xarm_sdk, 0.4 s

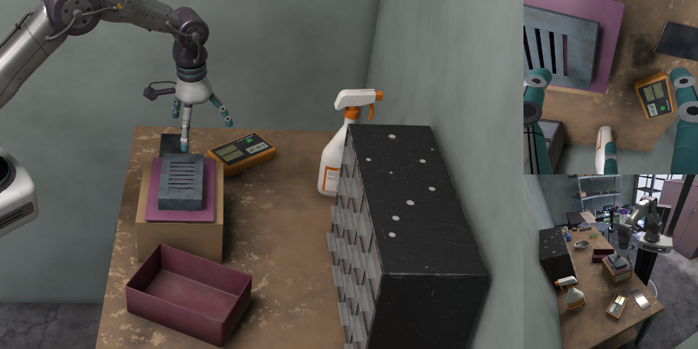R 472 -158 199, 8 -3 -100, 89 45 5, 119, tips 0 -69 123, 60 35 123, -59 34 123. Camera -407 -1090 1056, 61 51 -61, 68 -73 6
arm.set_servo_cartesian([472.2, -158.3, 199.2, 176.9, 3.5, 116.7])
arm.set_gripper_position(850)
arm.move_thumb(0.0, -69.0, 123.0)
arm.move_index(59.8, 34.5, 123.3)
arm.move_middle(-59.4, 34.3, 123.2)

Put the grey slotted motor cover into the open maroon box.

arm.set_servo_cartesian([395.2, -209.6, 196.9, 179.5, 1.2, 130.5])
arm.move_thumb(0.0, -68.2, 123.0)
arm.move_index(59.4, 34.8, 123.4)
arm.move_middle(-59.9, 35.0, 123.3)
